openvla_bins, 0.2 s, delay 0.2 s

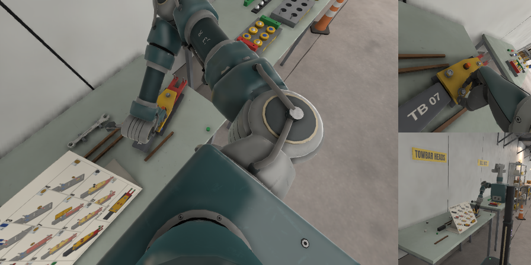R -186 -38 629, 1 36 93, 0 -93 36, 14, tips 15 26 125, 15 67 125, 7 43 74, -10 41 66, -21 39 59. Base. Head -49 69. Camera 639, 0 -36 -93

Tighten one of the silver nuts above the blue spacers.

129 128 127 128 108 76 34 128 128 128 128 128 128 128 128 128 128 128 128 128 128 128 128 128 128 128 128
